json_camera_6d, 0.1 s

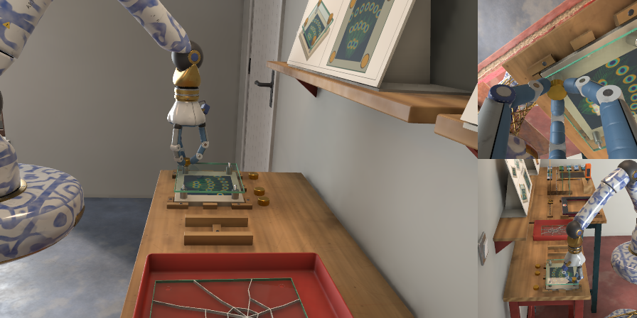R -135 -1 985, -6 96 29, 57 27 -78, 18, tips 0 -18 146, 15 9 146, -14 9 146. Base. Camera 342, 6 -96 -29
{"arm": {"position": [-0.135, -0.001, 0.985], "rotation": [0.821, -0.118, 0.559, 0.568, 0.268, -0.778], "gripper": 0.018, "thumb": [0.000, -0.018, 0.146], "index": [0.015, 0.009, 0.146], "middle": [-0.014, 0.009, 0.146]}, "base": [0.000, 0.000, 0.000]}

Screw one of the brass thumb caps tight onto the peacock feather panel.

{"arm": {"position": [-0.134, -0.002, 0.985], "rotation": [0.994, 0.030, 0.103, 0.090, 0.293, -0.952], "gripper": 0.004, "thumb": [0.000, -0.003, 0.139], "index": [-0.004, -0.002, 0.135], "middle": [0.005, -0.004, 0.134]}, "base": [0.000, 0.000, 0.000]}
